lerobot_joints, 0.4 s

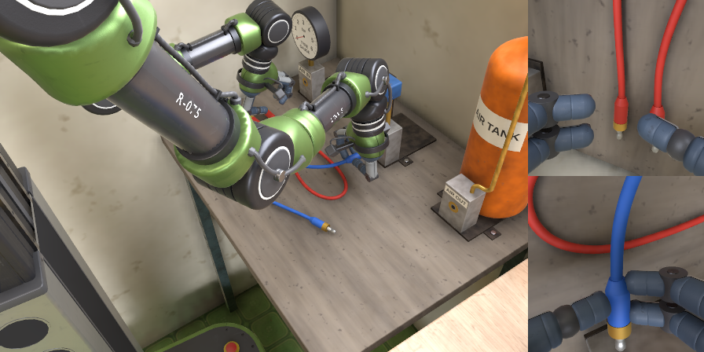R joints -31 21 60 -13 -86 -59, 518 74 46, 2 44 -90, -5 90 44, 8, tips 0 -11 125, 12 14 131, -12 14 131. L joints 7 -3 95 -7 -113 1, 440 299 72, 30 18 -94, -94 -10 -32, 28, tips 0 23 130, 12 -22 130, -12 -22 130. Torso joints 845. Base. Camera 111 -561 794, 22 66 -72, 91 -41 -11
{"right_j1.pos": -31.2, "right_j2.pos": 20.8, "right_j3.pos": 60.1, "right_j4.pos": -13.3, "right_j5.pos": -86.0, "right_j6.pos": -59.1, "right_grip.pos": 6, "right_thumb_x.pos": 0.0, "right_thumb_y.pos": -11.2, "right_thumb_z.pos": 125.3, "right_index_x.pos": 11.5, "right_index_y.pos": 13.7, "right_index_z.pos": 131.3, "right_middle_x.pos": -11.5, "right_middle_y.pos": 13.8, "right_middle_z.pos": 131.0, "left_j1.pos": 7.3, "left_j2.pos": -3.3, "left_j3.pos": 95.3, "left_j4.pos": -7.2, "left_j5.pos": -113.0, "left_j6.pos": 1.5, "left_grip.pos": 22, "left_thumb_x.pos": 0.0, "left_thumb_y.pos": 23.1, "left_thumb_z.pos": 129.6, "left_index_x.pos": 11.5, "left_index_y.pos": -21.9, "left_index_z.pos": 130.4, "left_middle_x.pos": -11.5, "left_middle_y.pos": -21.9, "left_middle_z.pos": 130.4, "t1.pos": 845.0, "forward.pos": 0.0, "left.pos": 0.0, "turn_left.pos": 0.0}

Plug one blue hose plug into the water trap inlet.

{"right_j1.pos": -31.0, "right_j2.pos": 21.4, "right_j3.pos": 59.3, "right_j4.pos": -13.9, "right_j5.pos": -84.8, "right_j6.pos": -61.2, "right_grip.pos": 0, "right_thumb_x.pos": 0.0, "right_thumb_y.pos": 1.6, "right_thumb_z.pos": 118.3, "right_index_x.pos": 11.5, "right_index_y.pos": -1.3, "right_index_z.pos": 122.1, "right_middle_x.pos": -11.5, "right_middle_y.pos": -1.6, "right_middle_z.pos": 121.9, "left_j1.pos": 7.3, "left_j2.pos": -3.3, "left_j3.pos": 95.3, "left_j4.pos": -7.2, "left_j5.pos": -113.0, "left_j6.pos": 1.5, "left_grip.pos": 23, "left_thumb_x.pos": 0.0, "left_thumb_y.pos": 23.3, "left_thumb_z.pos": 129.7, "left_index_x.pos": 11.5, "left_index_y.pos": -22.4, "left_index_z.pos": 130.6, "left_middle_x.pos": -11.5, "left_middle_y.pos": -22.4, "left_middle_z.pos": 130.6, "t1.pos": 845.0, "forward.pos": 0.0, "left.pos": 0.0, "turn_left.pos": 0.0}
